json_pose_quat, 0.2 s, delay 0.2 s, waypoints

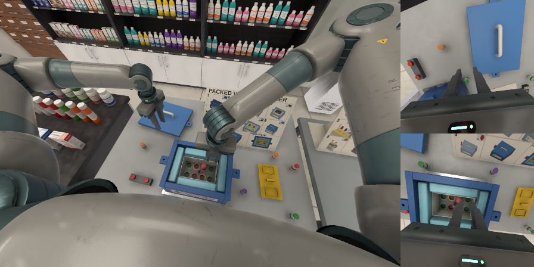R 340 2 157, 2 0 -100, -1 -100 0, 23. L 480 283 152, 0 0 -100, 98 -18 0, 36. Base. Camera 123 16 694, 52 9 -85, 18 -98 0
{"right": {"position": [0.340, 0.002, 0.157], "rotation": [0.001, 1.000, -0.007, 0.009], "gripper": 0.023}, "left": {"position": [0.480, 0.283, 0.152], "rotation": [0.002, -0.769, -0.639, 0.001], "gripper": 0.036}, "base": [0.000, 0.000, 0.000]}

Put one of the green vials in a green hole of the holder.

{"right": {"position": [0.379, -0.125, 0.182], "rotation": [0.002, 1.000, -0.007, 0.008]}, "left": {"position": [0.453, 0.205, 0.111], "rotation": [-0.001, -0.902, -0.433, 0.002]}, "base": [0.000, 0.000, 0.001]}
